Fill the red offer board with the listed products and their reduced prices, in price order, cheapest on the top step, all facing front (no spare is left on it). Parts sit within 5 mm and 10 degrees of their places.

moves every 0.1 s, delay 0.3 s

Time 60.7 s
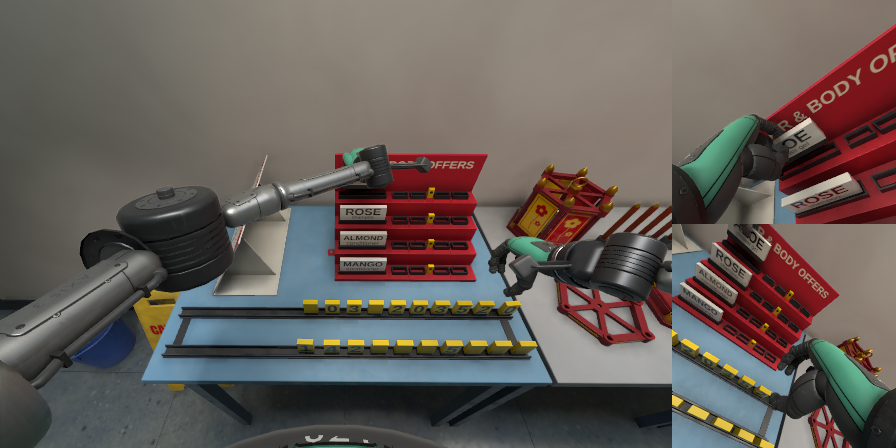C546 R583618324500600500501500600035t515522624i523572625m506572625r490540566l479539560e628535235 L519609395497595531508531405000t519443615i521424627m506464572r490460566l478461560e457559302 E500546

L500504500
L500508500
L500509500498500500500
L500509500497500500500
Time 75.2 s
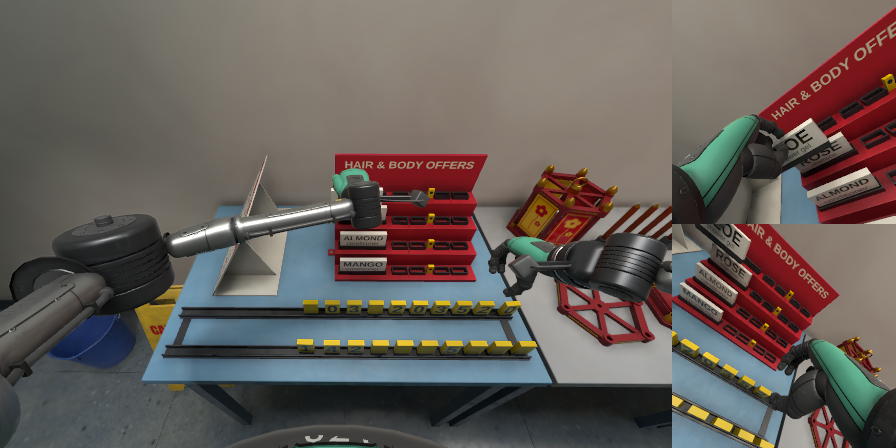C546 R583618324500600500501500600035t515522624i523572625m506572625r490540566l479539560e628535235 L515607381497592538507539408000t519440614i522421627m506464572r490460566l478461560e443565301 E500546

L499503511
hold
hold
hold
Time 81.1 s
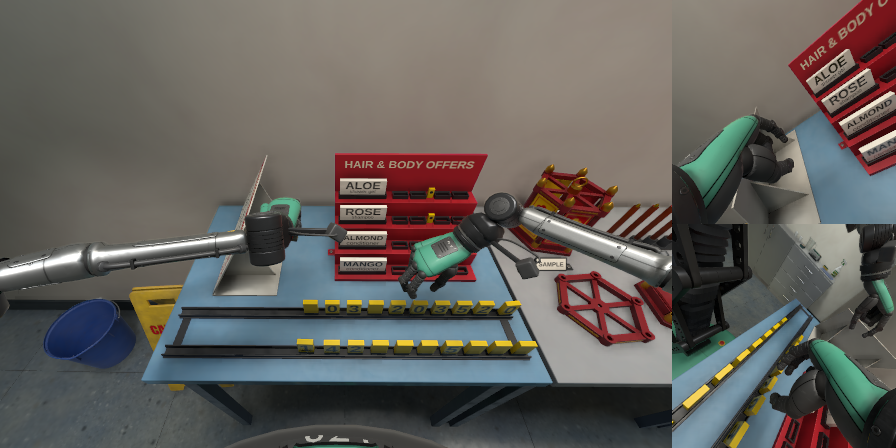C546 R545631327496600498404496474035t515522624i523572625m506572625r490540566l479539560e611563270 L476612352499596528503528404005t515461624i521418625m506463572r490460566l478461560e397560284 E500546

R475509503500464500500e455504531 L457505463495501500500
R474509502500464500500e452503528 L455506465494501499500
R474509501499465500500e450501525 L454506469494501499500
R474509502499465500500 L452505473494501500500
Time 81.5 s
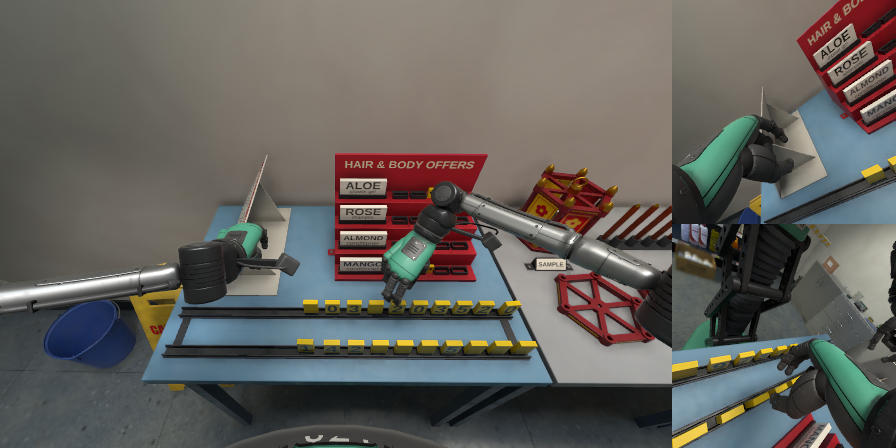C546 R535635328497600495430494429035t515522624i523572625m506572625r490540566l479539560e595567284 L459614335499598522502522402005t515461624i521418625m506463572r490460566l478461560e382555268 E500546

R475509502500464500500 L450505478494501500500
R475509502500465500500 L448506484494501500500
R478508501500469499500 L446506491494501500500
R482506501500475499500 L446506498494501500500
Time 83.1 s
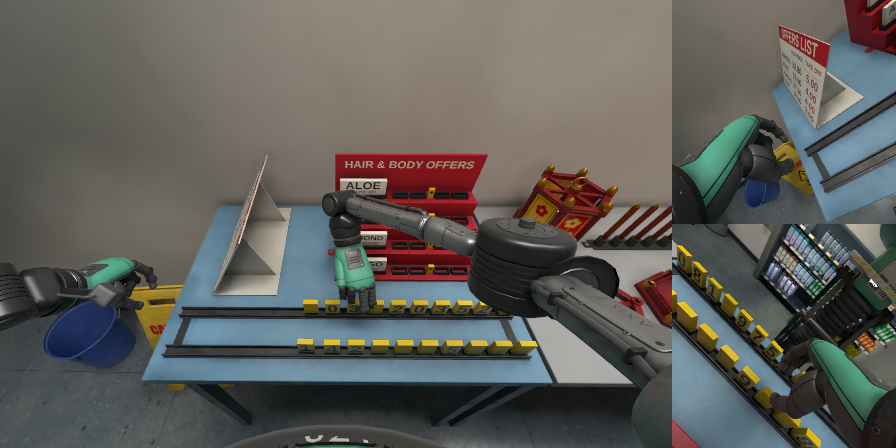C546 R515643329504600493523492403035t515522624i523572625m506572625r490540566l479539560e554568298 L406621319500600501498501400005t515461624i521418625m506463572r490460566l478461560e371530228 E500546

R530500471502509501500t500502500i500499500m500499500r500500501l499500500
R529501472502509501500t500505499i500497500m500498500r500500499l500500499
R528503473502509501500t499492502i501503502m500503502r500500502l500500501
R523509478501508501500i500502501m500502501r500500501l501500501
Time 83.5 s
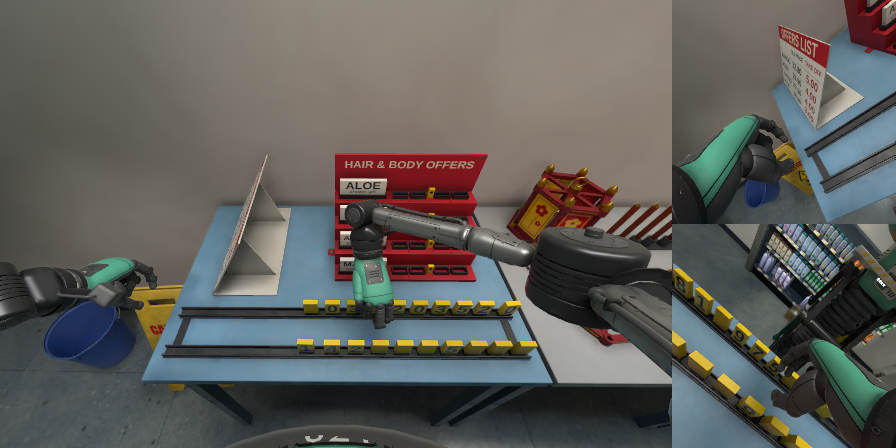C546 R526643319502600496511496401020t516532623i523567624m506567624r490540565l479540558e579569293 L406621319500600501498501400005t515461624i521418625m506463572r490460566l478461560e371530228 E500546

R517514484501506500500
R510511492
R503506497
hold
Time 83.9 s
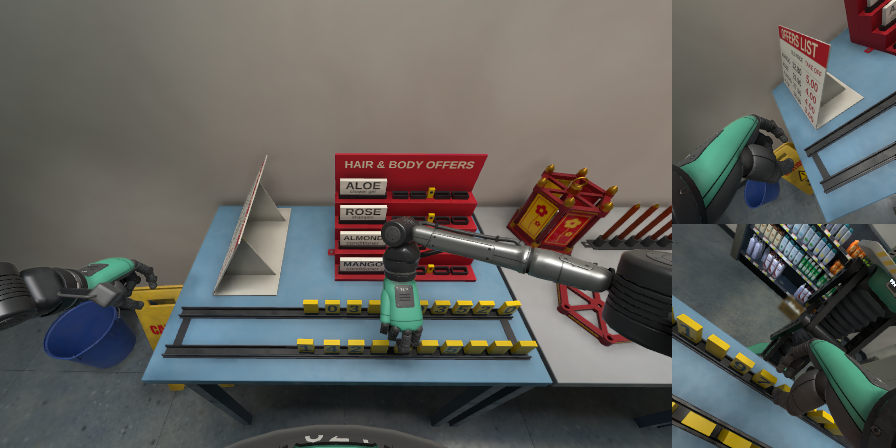C546 R536646309501600499499499400028t515526624i523569626m506569625r490540566l479539559e593570285 L406621319500600501498501400005t515461624i521418625m506463572r490460566l478461560e371530228 E500546

hold
hold
hold
hold
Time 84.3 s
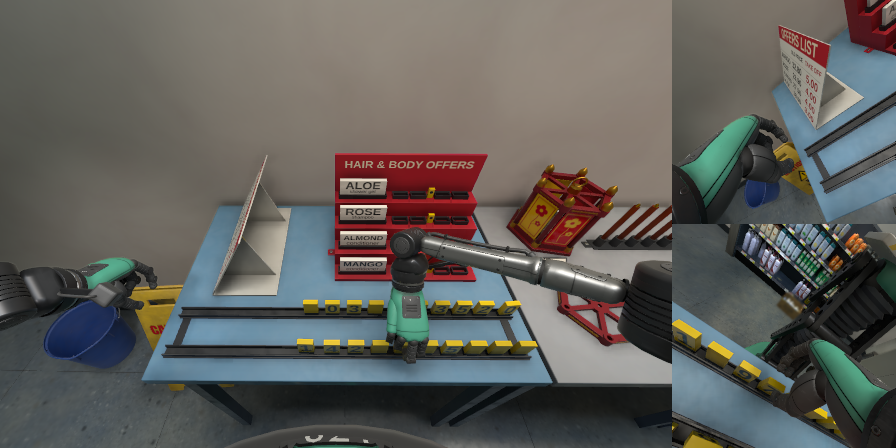C546 R538648307501600500498500400029t515525624i523569626m506569625r490540566l479539560e593570284 L406621319500600501498501400005t515461624i521418625m506463572r490460566l478461560e371530228 E500546

R500510500500500501500t500504500i500496500m500497500
R499519500t500509500i500490500m500491500
R499518499t500503500i500497500m500499500
R499510500t501510497i500495498m500495498r500500498l500500499
R500504500t500503500i500495500m500496500r500500499l500499500
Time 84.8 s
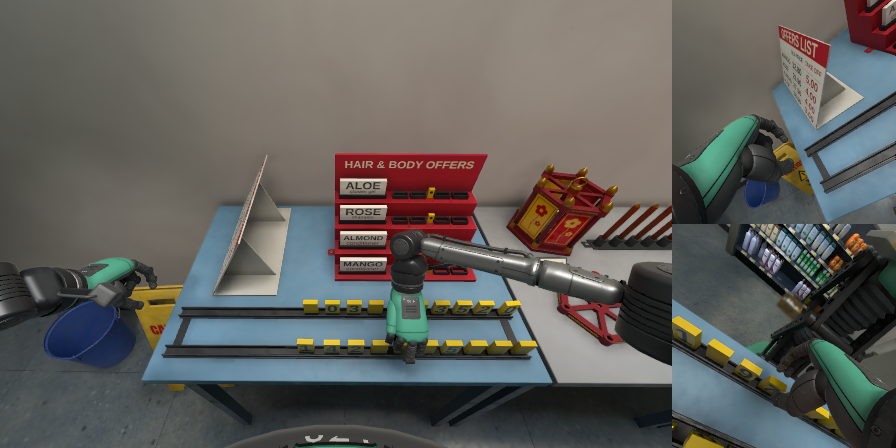C546 R538651307500600499498499400026t515527624i523567626m506568625r490540566l479539560e593571284 L406621319500600501498501400005t515461624i521418625m506463572r490460566l478461560e371530228 E500546

R500501500i500495500m500495500r500499500l500500501
Rm500497501r500500501l500500501
Rm500499500
R500498500t501509497i499495498m500496498r500501498l500500498
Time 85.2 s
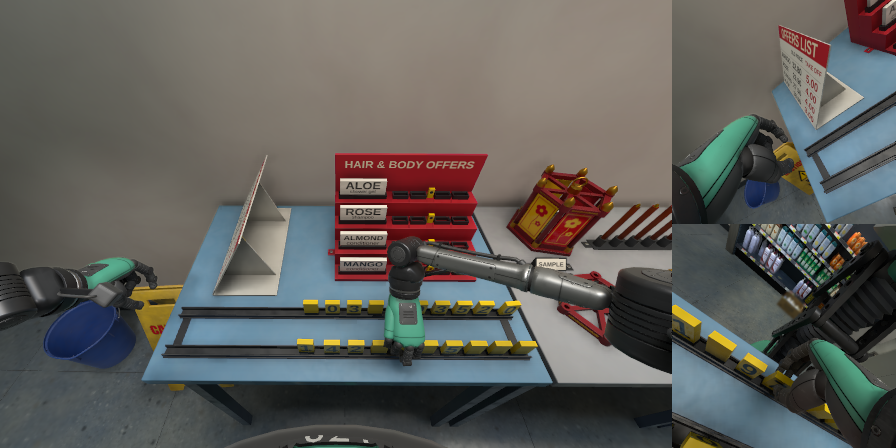C546 R538655307500600499498499400011t515534624i523559626m506561625r490540565l479539559e591573284 L406621319500600501498501400005t515461624i521418625m506463572r490460566l478461560e371530228 E500546

R500496500t502517493i499491496m500493496r500500497l501500497
R500488500t502518493i499491496m500492496e504493502
R500478500i499490497m499492497r500500497l501501497e508489502
R501461501500501500500t502518493i498489496m499491496r500500497e512484502
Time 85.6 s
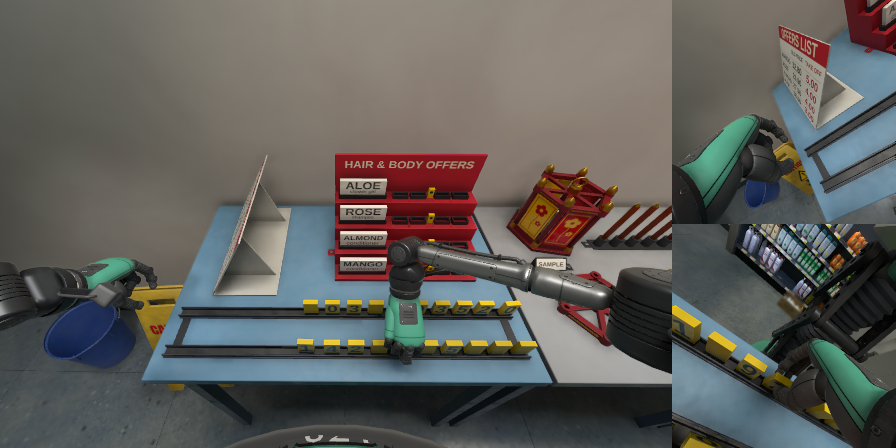C546 R538655307500600500498500400008t515535624i523558625m506559625r490540565l478539559e591573284 L406621319500600501498501400005t515461624i521418625m506463572r490460566l478461560e371530228 E500546

R502450503500503500500t502519493l501500498
R505454512500512500500t502519493r500500497l500500498
R509468522499521500500t502518493i498490496l500500498
R512485530499528500500t502517494i498491497m500492497r500501497l500500498
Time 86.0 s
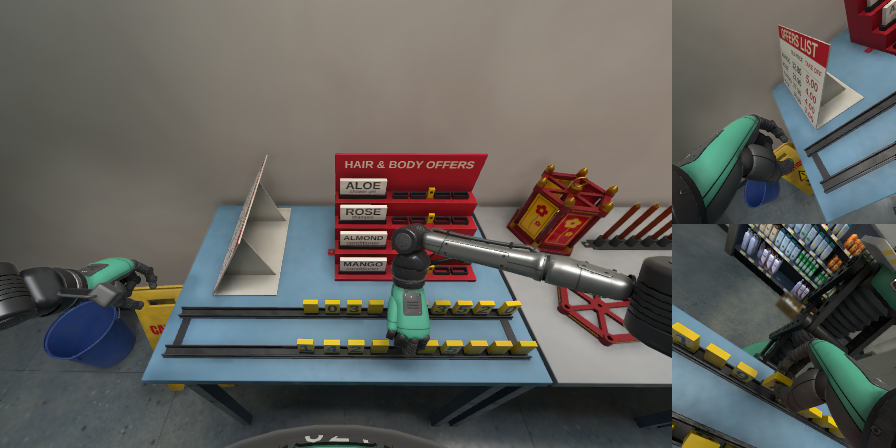C546 R538640308500600500496500400007t515536623i524557625m506558624r490540561l479540555e596567284 L406621319500600501498501400005t515461624i521418625m506463572r490460566l478461560e371530228 E500546

R513499533500531500500t502516494m500493497l500501498
R512507534500532500500t502515495r500501498l500501498
R512508534500531500500t502514495i499492497
R512508533500531500500m499494497r499501499l500501499e502499499
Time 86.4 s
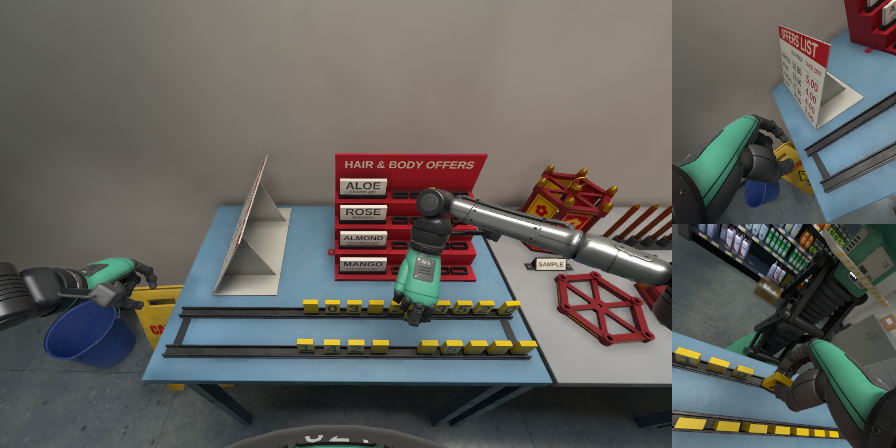C546 R541632317500600500466500406007t515536624i524557625m506558625r490541558l479540553e599564283 L406621319500600501498501400005t515461624i521418625m506463572r490460566l478461560e371530228 E500546

R512508533501532500500t501513496l500501499
R512507533501532500500t501512496i498493498r500501499
R512506532501532500500m500495498r500501499
R511507530501533500500
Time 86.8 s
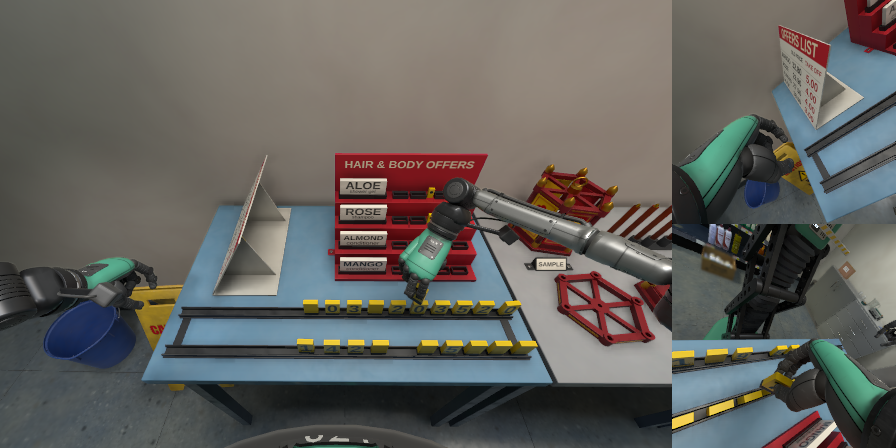C546 R547635331500600499428499430007t515536624i524557625m506558625r490541557l478541552e600564282 L406621319500600501498501400005t515461624i521418625m506463572r490460566l478461560e371530228 E500546

R510507528501534500500
R509506525501535500500
R508505522501535500500t502511496r500501500e510499490
R507504519501536501500i499494498e513496488
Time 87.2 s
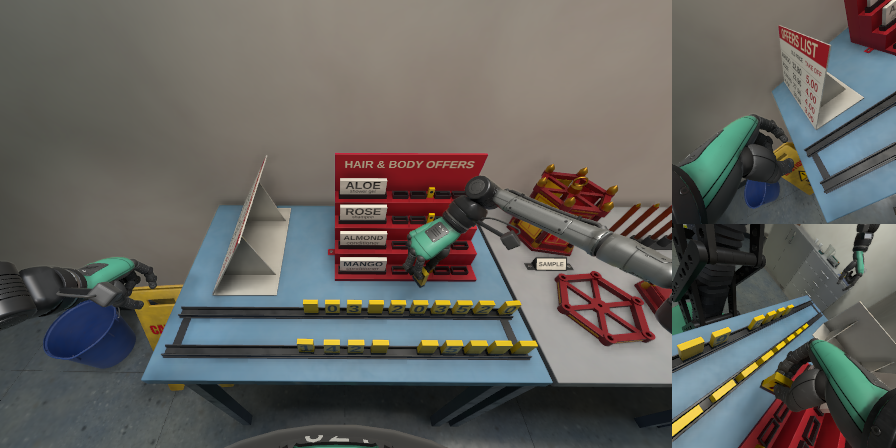C546 R552638345500600499403500477007t515535624i523557625m507558625r490542556l478542551e601565280 L406620319500600501498501400005t515461624i521418625m506463572r490460566l478461560e371530228 E500546

R506503517501536501500t501510497m499496498
R505503514501537500500t501511497
R504503512501537500500t501512496i499493497m499495498
R503502508501537500500
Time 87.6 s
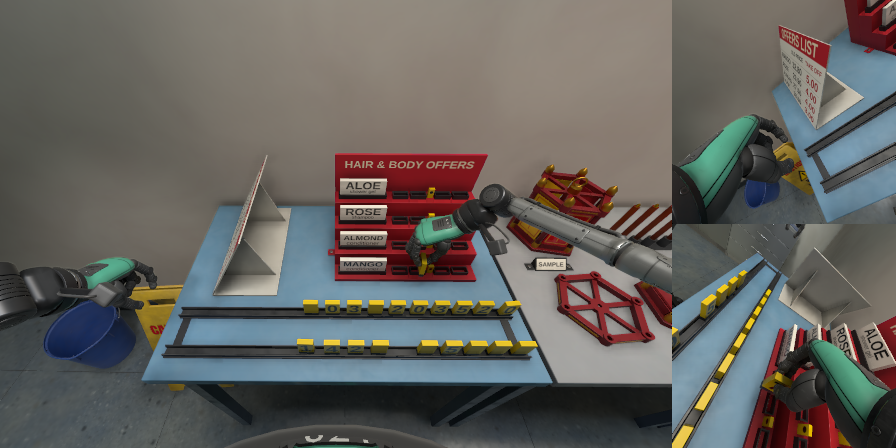C546 R555641354500600499404500528007t515535624i523557626m506558625r490543556l478542551e605565276 L406621319500600501498501400005t515461624i521418625m506463572r490460566l478461560e371530228 E500546

R502502506501537500500
R500501505501536500500e505504490
R500500505501536500500t502514495i499492497m500493497e500515489
R501501505501538500500
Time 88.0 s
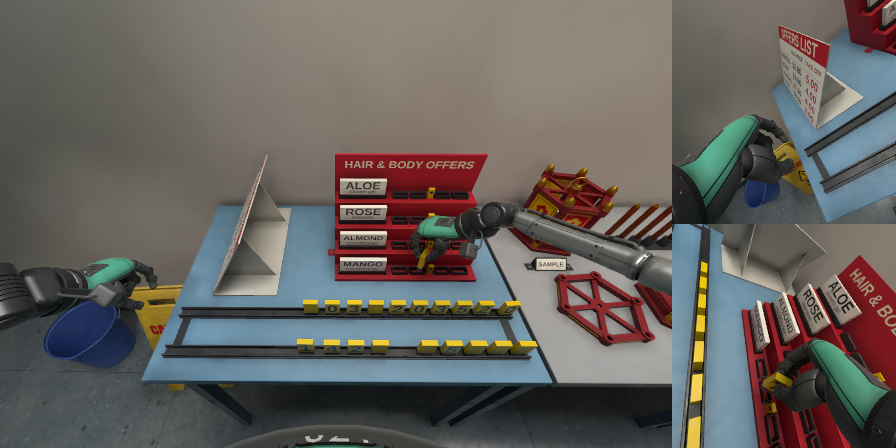C546 R557642358501600500432500573007t515535624i523557625m506558625r490543556l478542551e610563272 L406621319500600501498501400005t515461624i521418625m506463572r490460566l478461560e371530228 E500546

R502501506501538500500
R501506505501533500500
R501513504501525500500
R501513502500514499500
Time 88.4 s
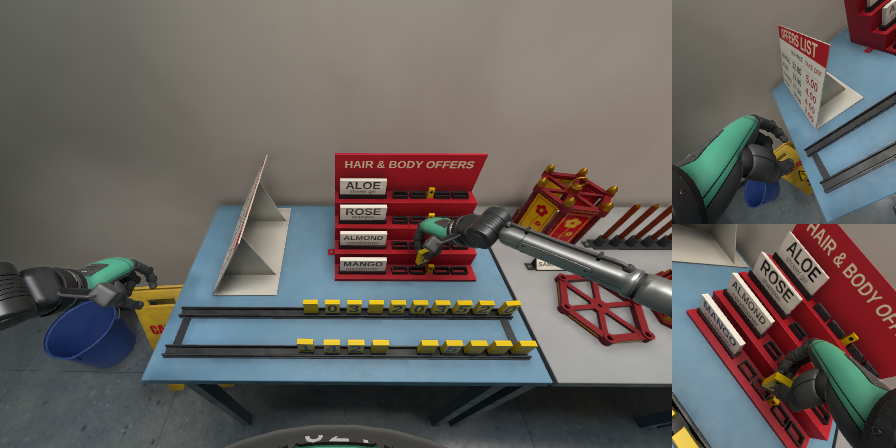C546 R558642360500600501472499596007t515536624i524557625m506558625r490543556l478542551e609567269 L406620319500600501498501400005t515461624i521418625m506463572r490460566l478461560e371530228 E500546

R500508500
hold
R500501499500500500500
Rt502513496
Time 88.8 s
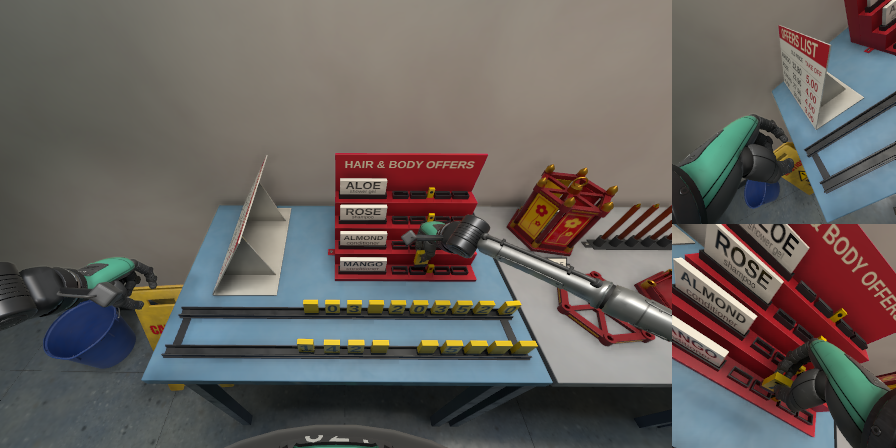C546 R558646362501600501501499600007t515536624i524557625m506558625r490543556l478542551e605574269 L406621319500600501498501400005t515461624i521418625m506463572r490460566l478461560e371530228 E500546

hold
hold
R499505500500501500500
R498511500m500495498
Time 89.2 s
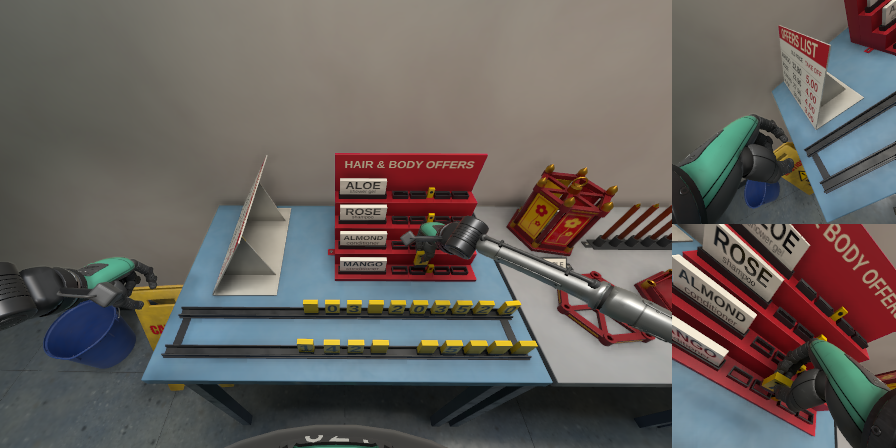C546 R558647361501600501502499600007t515535624i524557625m506558625r490543556l478542551e605574269 L406620319500600501498501400005t515461624i521418625m506463572r490460566l478461560e371530228 E500546

R498512500
R500510500
R500509500500501501500t501512497
R501509499501502501500
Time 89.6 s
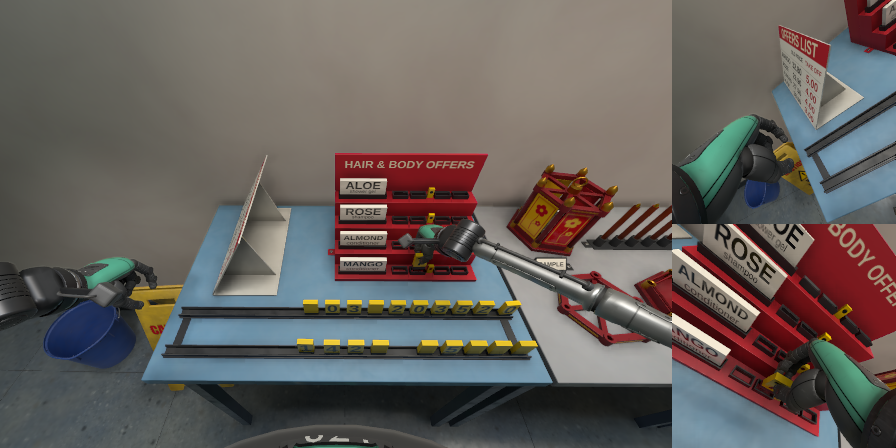C546 R558650361501600501502499600007t515535624i524557625m506558625r490543556l478542551e604575270 L406620319500600501498501400005t515461624i521418625m506463572r490460566l478461560e371530228 E500546

R501507499502502501500t502511497
R501506499t501511497i498494498m500497499
R501505500500501501500t501509497m500498499
R501505500i499495498m500499499
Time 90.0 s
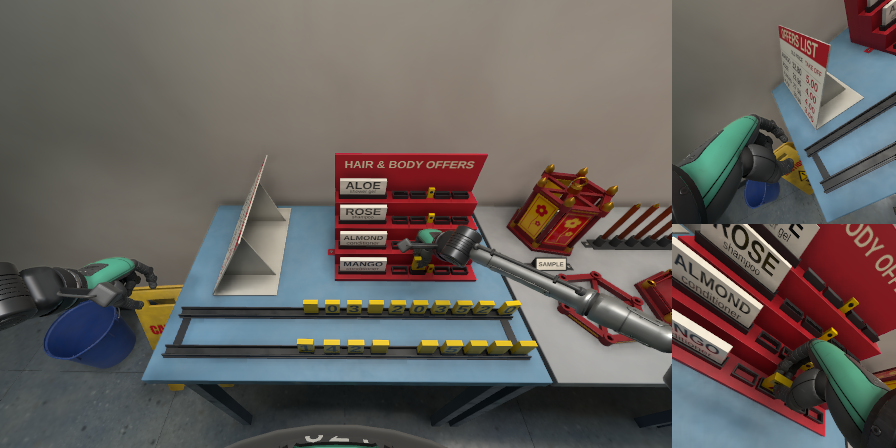C546 R558653362500600503504497600007t515535624i524556625m506557624r490543556l478542551e602577269 L406620319500600501498501400005t515461624i521418625m506463572r490460566l478461560e371530228 E500546

Rt501508498i499496499m500499500
hold
Rt501509497m500499500
Rt500504499i500498499
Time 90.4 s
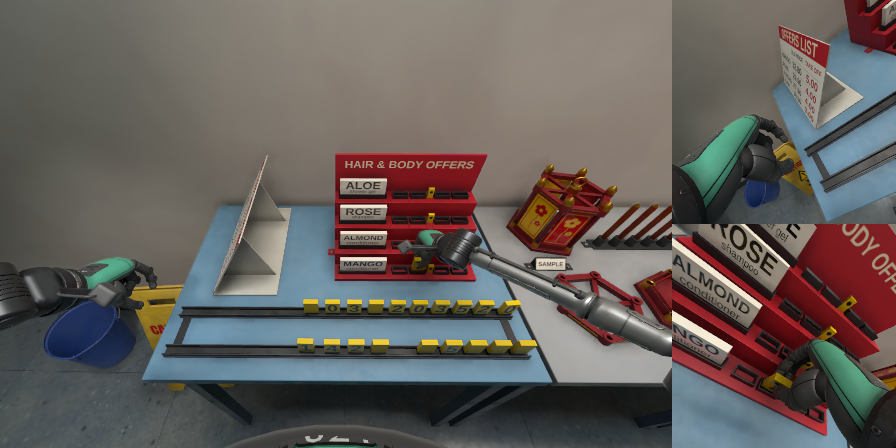C546 R558653362500600504505496600008t515534624i523556625m506557624r490543556l478542551e602578269 L406620319500600501498501400005t515461624i521418625m506463572r490460566l478461560e371530229 E500546

Rt500499500i500500499m500500499
Rt500499500i500501500m500502500
Rt500499500i500502500m500503500
Rt500498499i500503500m500504500
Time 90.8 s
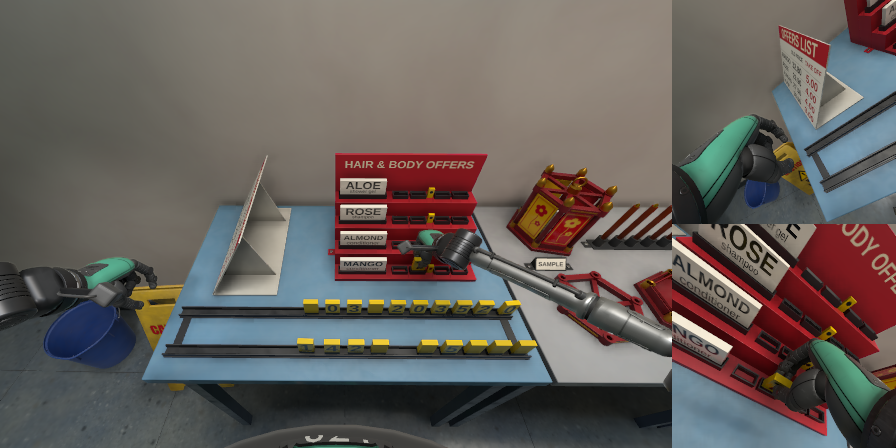C546 R558653362500600504505496600008t515533624i523556625m506557624r490543556l478542551e602578269 L406620319500600501498501400005t515461624i521418625m506463572r490460566l478461560e371530229 E500546

Rt500496500i500505500m500507501
Rt500492499i500510500m500514502r500500503l500499501
Rt500494500m500517504r500498506l501498505
Ri501509501m500519505r500498504l500498504
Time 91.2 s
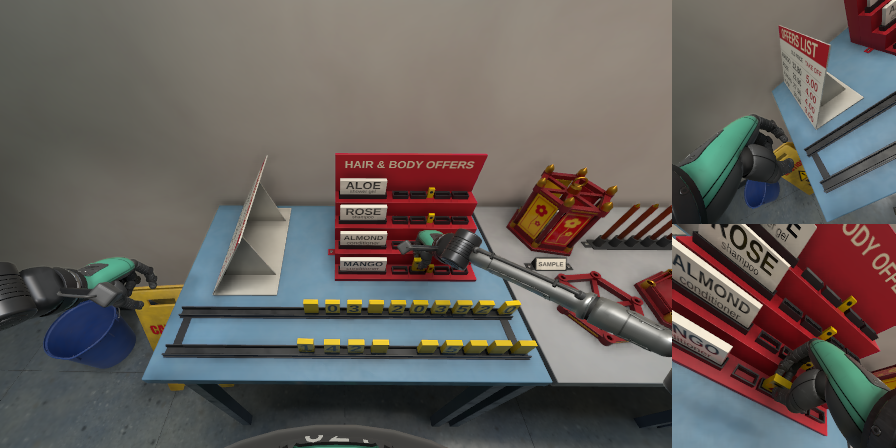C546 R558653362500600504505496600013t515530624i523559625m506557622r490543556l478542551e602578269 L406620319500600501498501400005t515461624i521418625m506463572r490460566l478461560e371530228 E500546

R502503502t500499500i501508501m500520505r500498506l501498504
Ri501508501m500520505r500499505l501498503
Ri501507501m500521505l501499503
R502499505i501507501m501521505
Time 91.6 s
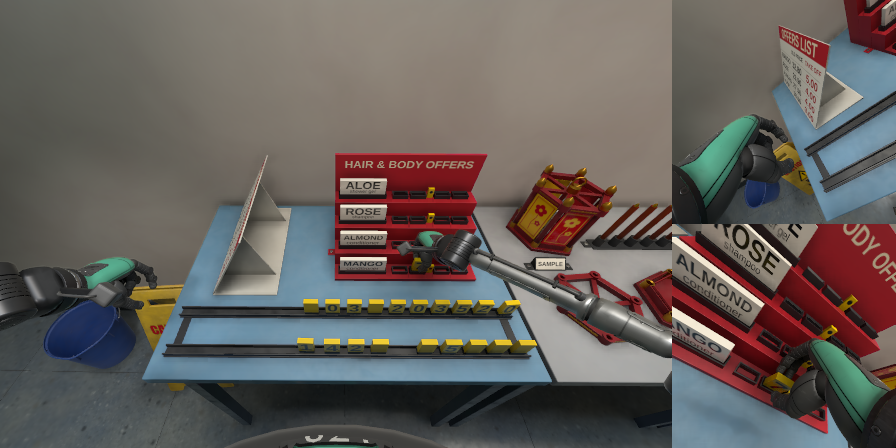C546 R558653361500600504505496600025t515524624i523566625m506562622r490541561l478539555e603578269 L406620319500600501498501400005t515461624i521418625m506463572r490460566l478461560e371530229 E500546

R502494505m501522505
R502486504i501506501m501521504l500501501
R501477503m501518504
R497478497i500499500
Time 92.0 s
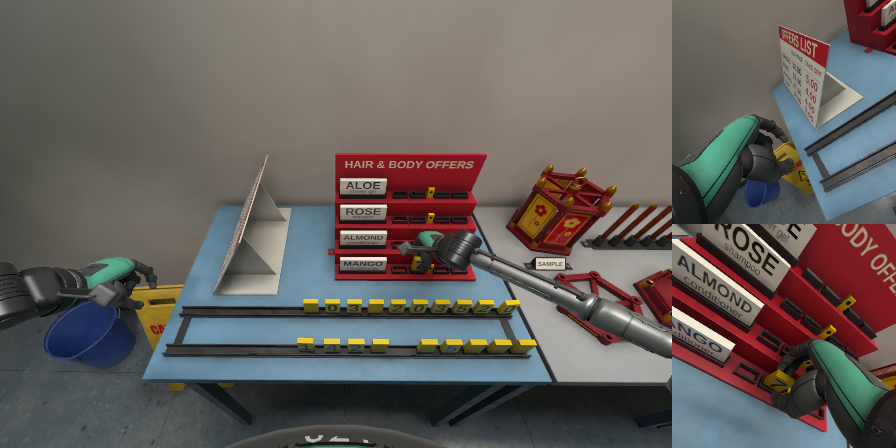C546 R558652361500600504505496600029t515524624i524569625m506568624r490541566l479538558e603577269 L406620319500600501498501400005t515461624i521418625m506463572r490460566l478461560e371530229 E500546

R491486486499499500500i499496500m500499501l500500501
R481494471t500501500m499486498e507497493
R473497459498499499500m499484497
R468500452498498499500m500488497
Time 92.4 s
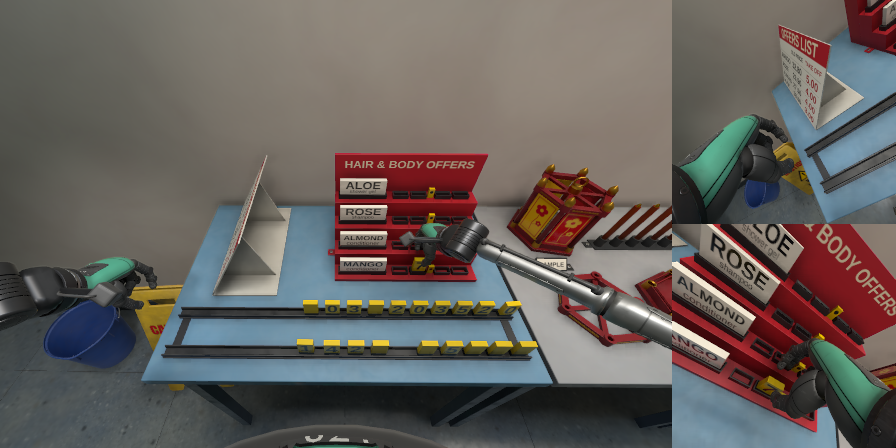C546 R557645359499600503505497600041t515524624i524573626m507587628r490541566l479539559e605575267 L406621319500600501498501400005t515461624i521418625m506463572r490460566l478461560e371530228 E500546

R468501452498498500500i500499500
R472507458498499500500m500498500
R478513467498499500500
R486512480
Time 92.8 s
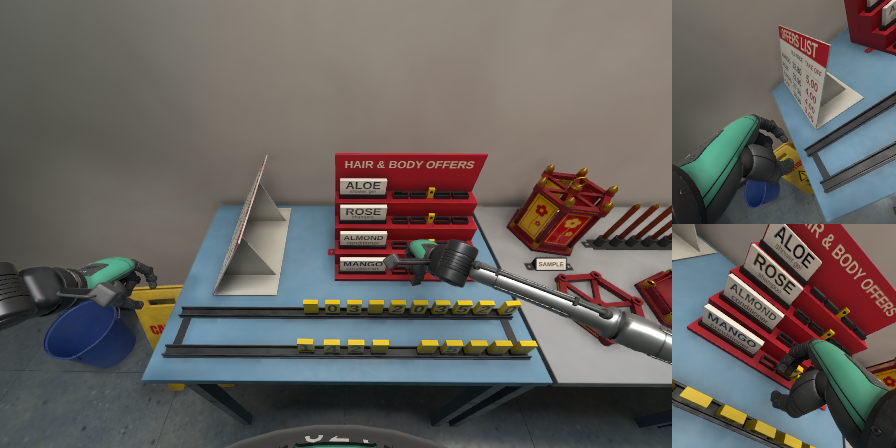C546 R546644343500600501503499600030t515525624i523570626m506570625r490541566l479539560e608575264 L406620319500600501498501400005t515461624i521418625m506463572r490460566l478461560e371530228 E500546

R494507492
R499503499
hold
hold
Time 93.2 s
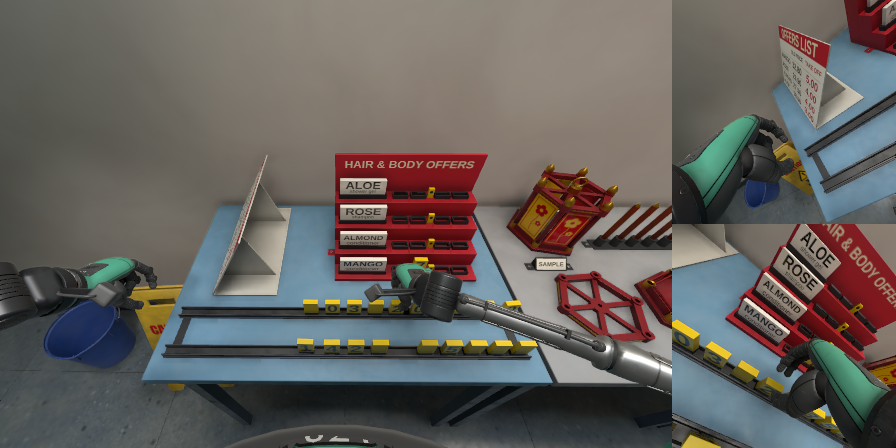C546 R538648331500600499502501600029t515525624i523569626m506569626r490541566l479539560e607579260 L406620319500600501498501400005t515461624i521418625m506463572r490460566l478461560e371530228 E500546

hold
hold
hold
R501499500
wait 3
